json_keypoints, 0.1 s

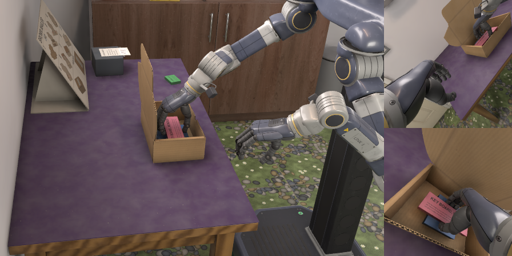R 540 6 42, 0 1 -100, 100 2 0, 52, tips 15 13 125, 20 80 126, 4 80 125, -12 79 122, -27 76 109. L 399 333 155, 24 -11 -96, -88 41 -26, 40, tips 15 -19 124, 21 -74 125, 4 -75 125, -13 -75 122, -27 -77 109. Base. Camera 834 1360 876, -22 -83 -51, -97 21 7
{"right": {"points": [540.0, 5.6, 162.0, 503.5, 5.6, 42.1, 575.9, 7.0, 41.9], "thumb": [15.0, 12.5, 124.5], "index": [20.5, 80.1, 125.6], "middle": [3.6, 79.9, 125.1], "ring": [-12.3, 79.4, 121.6], "little": [-27.4, 76.3, 109.1]}, "left": {"points": [370.2, 346.5, 270.7, 372.2, 345.2, 147.0, 424.9, 320.7, 162.7], "thumb": [14.8, -19.4, 124.4], "index": [21.2, -74.4, 125.3], "middle": [4.0, -74.6, 125.1], "ring": [-12.6, -74.8, 121.9], "little": [-27.1, -77.0, 109.1]}, "base": [0.0, 0.0, 0.000]}

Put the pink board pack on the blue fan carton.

{"right": {"points": [540.0, 5.6, 162.1, 496.4, 5.4, 42.2, 582.9, 7.2, 42.0], "thumb": [15.0, 4.9, 124.5], "index": [20.5, 88.1, 125.6], "middle": [3.6, 88.4, 125.1], "ring": [-12.3, 89.0, 121.6], "little": [-27.4, 88.9, 108.6]}, "left": {"points": [370.1, 346.4, 270.7, 372.1, 345.2, 146.9, 425.0, 320.6, 162.8], "thumb": [15.0, -19.7, 124.4], "index": [21.2, -74.0, 125.2], "middle": [3.9, -74.6, 125.2], "ring": [-12.6, -74.6, 121.8], "little": [-27.2, -76.8, 109.1]}, "base": [-0.1, 0.1, 0.000]}
